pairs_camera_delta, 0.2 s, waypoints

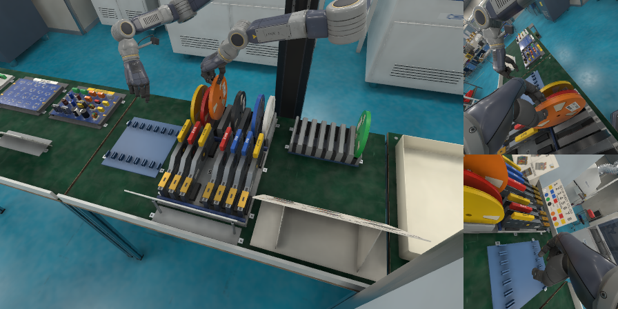R -337 -225 1068, -9 65 75, 46 70 -55, 16, tips 15 25 124, 15 68 125, 6 43 74, -10 40 66, -21 39 59. L -61 -279 1039, 7 59 81, 95 20 -23, 9, tips 15 -35 124, 24 -59 125, 7 -59 125, -10 -42 56, -22 -42 51. Base. Camera 1716, -7 -59 -80

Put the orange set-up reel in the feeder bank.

R: position x=+1 y=+0 z=+0 rotation rx=+0.0 ry=+0.2 rz=-0.3 grip=-1 thumb thumb_x=+0 thumb_y=+1 thumb_z=+0 index index_x=+0 index_y=-2 index_z=+0 middle middle_x=+0 middle_y=+0 middle_z=+0 ring ring_x=+0 ring_y=+0 ring_z=-1 little little_x=+0 little_y=+0 little_z=+0 | L: position x=-2 y=+1 z=+2 rotation rx=-0.1 ry=-0.1 rz=+0.3 grip=-9 thumb thumb_x=+2 thumb_y=-14 thumb_z=-5 index index_x=-1 index_y=+7 index_z=-2 middle middle_x=-1 middle_y=+6 middle_z=-3 ring ring_x=+0 ring_y=+1 ring_z=+1 little little_x=+1 little_y=+0 little_z=+0 | base forward=+0 left=+0 turn_left=+0.0
